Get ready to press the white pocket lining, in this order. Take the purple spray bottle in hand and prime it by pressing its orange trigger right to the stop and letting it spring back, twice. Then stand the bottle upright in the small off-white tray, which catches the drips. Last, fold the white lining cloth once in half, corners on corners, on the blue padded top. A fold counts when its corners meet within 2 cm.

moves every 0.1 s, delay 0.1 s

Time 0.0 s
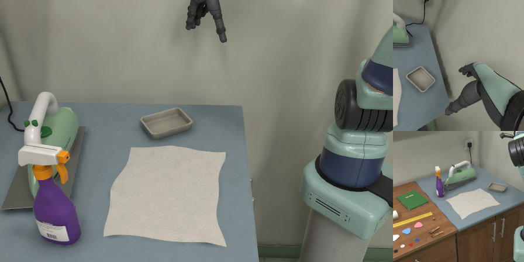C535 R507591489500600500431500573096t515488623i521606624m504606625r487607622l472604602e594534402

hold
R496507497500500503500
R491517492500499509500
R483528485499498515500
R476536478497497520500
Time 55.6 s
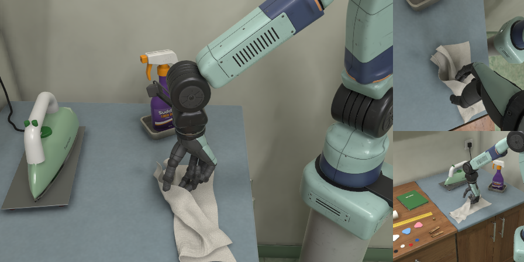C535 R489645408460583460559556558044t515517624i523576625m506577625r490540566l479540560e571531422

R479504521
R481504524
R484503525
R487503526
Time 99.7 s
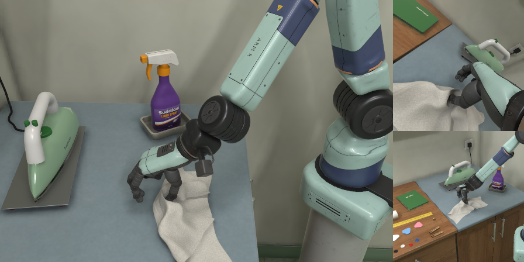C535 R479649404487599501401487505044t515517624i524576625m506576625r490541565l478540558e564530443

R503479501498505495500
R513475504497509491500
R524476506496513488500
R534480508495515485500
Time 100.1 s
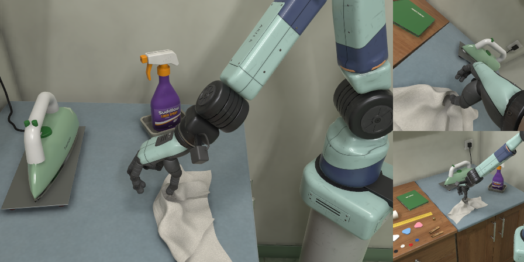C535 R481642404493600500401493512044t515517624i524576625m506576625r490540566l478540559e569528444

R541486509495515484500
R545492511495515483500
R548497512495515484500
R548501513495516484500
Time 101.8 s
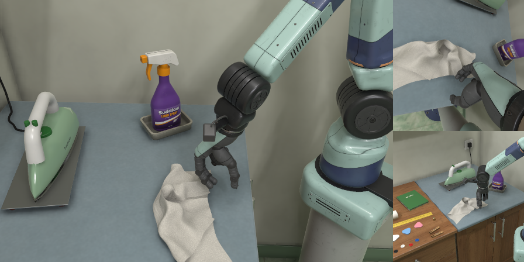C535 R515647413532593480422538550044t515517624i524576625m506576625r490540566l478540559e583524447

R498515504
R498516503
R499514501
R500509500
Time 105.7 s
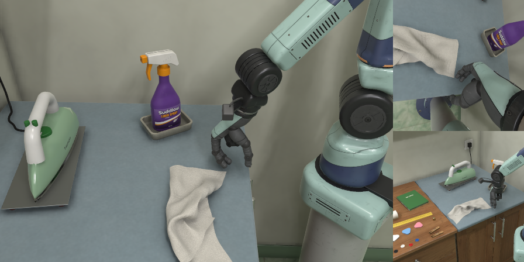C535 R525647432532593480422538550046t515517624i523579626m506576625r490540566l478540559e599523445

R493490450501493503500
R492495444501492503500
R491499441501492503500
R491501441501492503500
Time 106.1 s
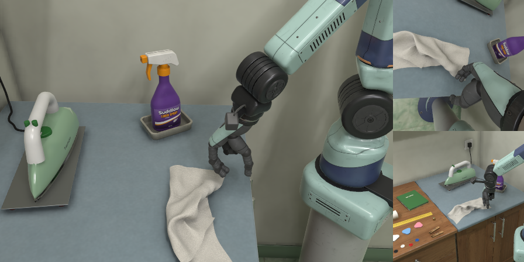C535 R522645415530594485417534544044t515517624i523576625m506576625r490540566l478540559e595523446

R490504444501493503500
R491506449501494502500
R491509459
R493510470500497501500
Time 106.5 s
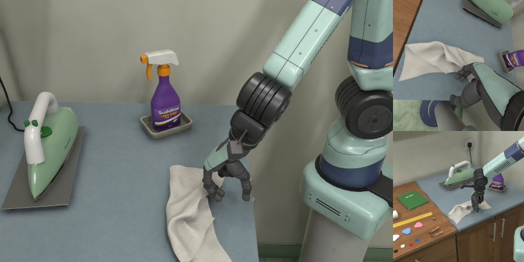C535 R519646398529595488413531538044t515517624i523576625m506576625r490540566l478540559e581525446

R495508482
hold
hold
hold
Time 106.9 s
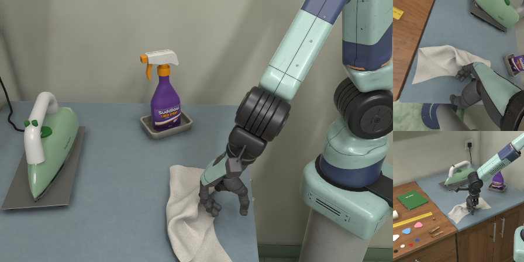C535 R518648394529595488412531537044t515517624i523576625m506576625r490540566l478540559e576526445

hold
R499503500
R497509499
R496513498
R496514498
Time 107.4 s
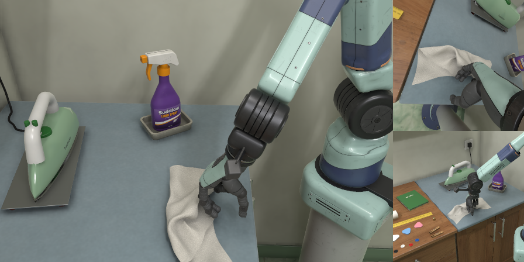C535 R517650394529595488412531537044t515517624i523576625m506576625r490540566l478540559e575526445

R498511499
R499507500
R501505500
R501503500i501502501
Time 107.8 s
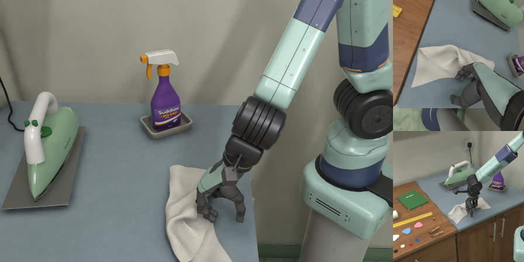C535 R516653393528595488412530537043t515517624i523574624m506576625r490540566l478540559e571527444

R503502499
R506501499i501504501
R510501497i501504501
R514502495
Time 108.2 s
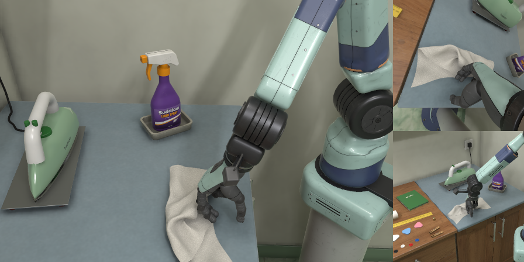C535 R517652393528595488412530537045t515517624i524577625m506576625r490540566l478540559e572527444

R517502493i501502501
R519502491i500500501
R516502491
R511503494
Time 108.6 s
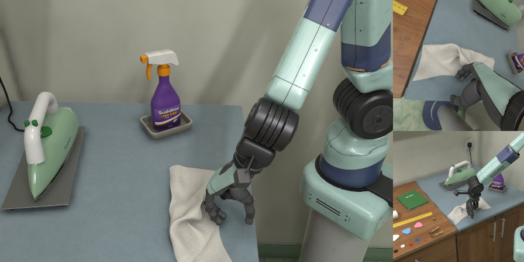C535 R522652391527595488412530537046t515517624i524579626m506576625r490540566l478540559e574526443

Ri500497500
hold
R503503499i500497500
Ri500497500
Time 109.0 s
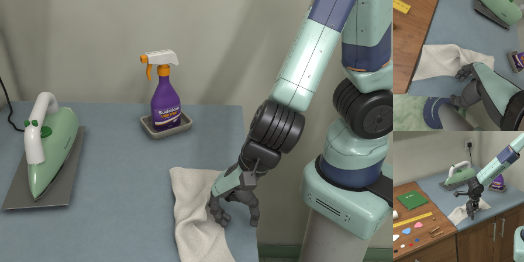C535 R523652390528595488412530537045t515517624i524577626m506576625r490540566l478540559e574526443

R500500500500500500500
R501497500
R502494500500500499500
R503492501
R503491503i500501499
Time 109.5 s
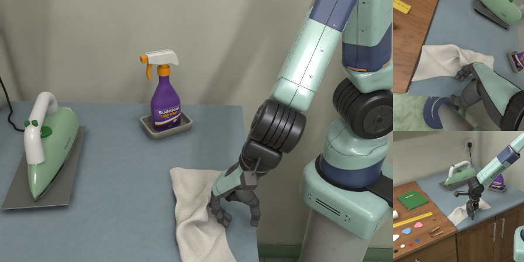C535 R524651390528595488412530537044t515517624i524575626m506576625r490540566l478540559e576526443

R503493503
hold
Ri500501500
hold
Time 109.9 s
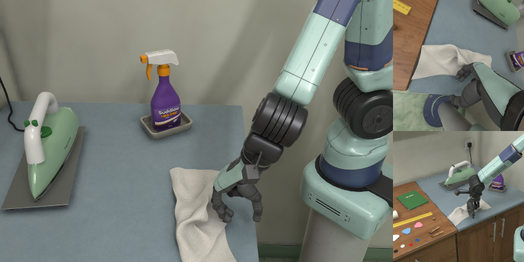C535 R524649391528595488412531537044t515517624i524576625m506576625r490540566l478540559e578525444

hold
R499503501
R498508502
R498511502
R499512502
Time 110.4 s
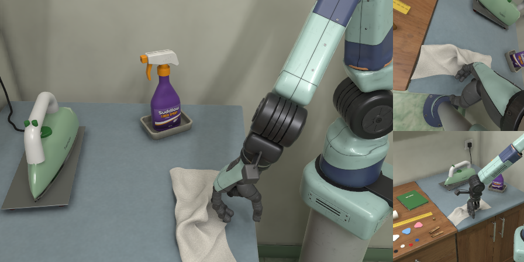C535 R524650391528595488412531537044t515517624i524576625m506576625r490540566l478540559e577526444

R500510501
hold
R501504500
R501503500
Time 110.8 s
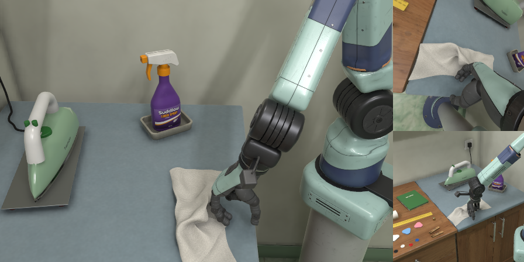C535 R524653392528595488412530537044t515517624i524575625m506576625r490540566l478540559e575526443

R503501500
R505501499i500502501
R509501498
R511501496
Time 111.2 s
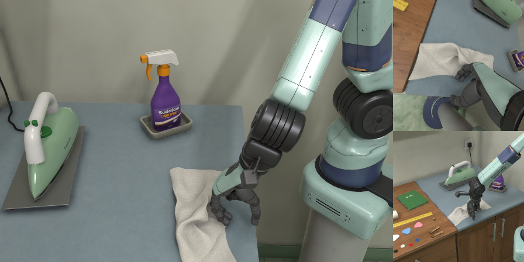C535 R524653392528595488412530537044t515517624i524576625m506576625r490540566l478540559e575526443

R513502494i499501501
R513502491
R512502491
Ri500498500
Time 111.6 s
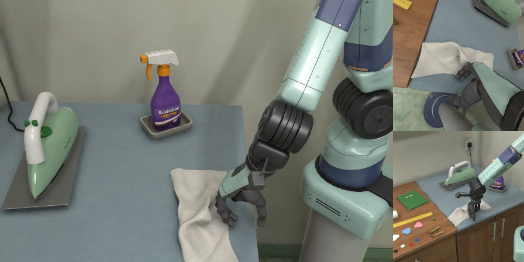C535 R527652390527595488412530537045t515517624i523578626m506576625r490540566l478540559e577526443

hold
Ri501497500
hold
hold
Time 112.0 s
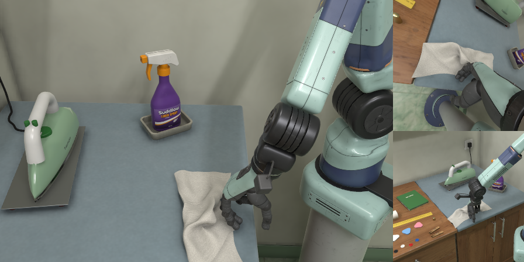C535 R529652389528595488412530537044t515517624i524576626m506576625r490540566l478540559e577526442

hold
R500488500
R499476501500501499500
R492470505502506501500
R485473510503512502500i500501499
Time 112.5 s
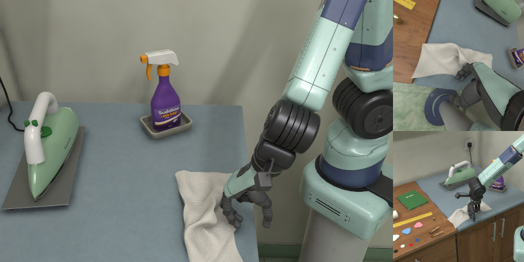C535 R529648389528595488413530538044t515517624i524575626m506576625r490540566l478540559e582525444

R478483515505517504500
R475492518506521504500
R473498519506522505500
R472501520506523505500
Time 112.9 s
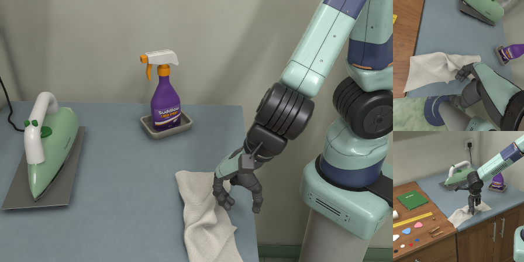C535 R523643393523597488419526552044t515517624i524576625m506576625r490540566l478540559e582525444

R472502520506523506500
R472503520507523505500
R473504519507522505500
R473505519507522505500
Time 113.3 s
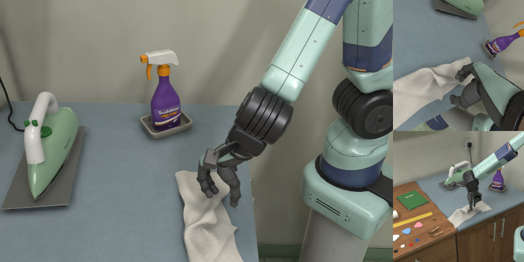C535 R512643400514599490436516575044t515517624i524576625m506576625r490540566l478540559e572527441

R474507518506522505500
R475510517506523506500
R478514515506521505500
R482518513506519505500
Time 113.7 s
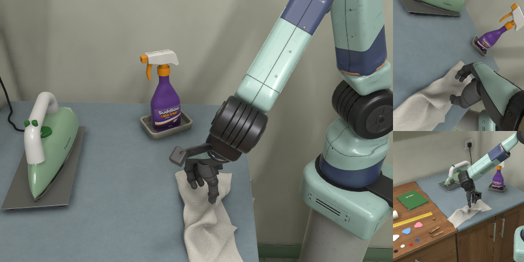C535 R504646406506600495456508590044t515517624i524576625m506576625r490540566l478540559e562531438

R488520508505516504500
R493519505503512503500
R497514502
R499508501501503501500
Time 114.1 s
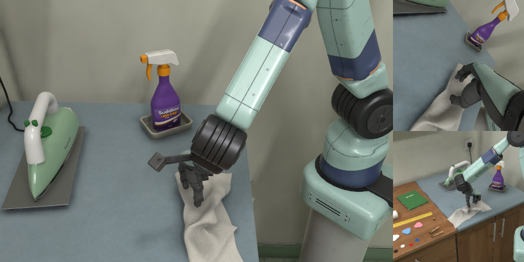C535 R499651408502600499471502596044t515517624i524576625m506576625r490540566l478540559e556534435

hold
hold
hold
hold
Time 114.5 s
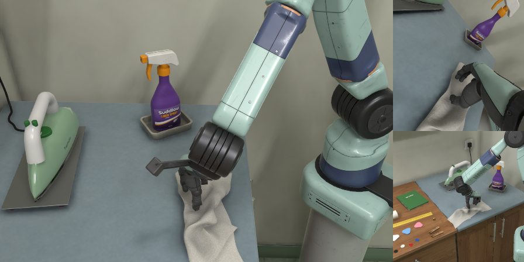C535 R499653409501600500474501596044t515517624i524576625m506576625r490540566l478540559e554535434

R500504500
R500507500
R500508500
R500506500
hold
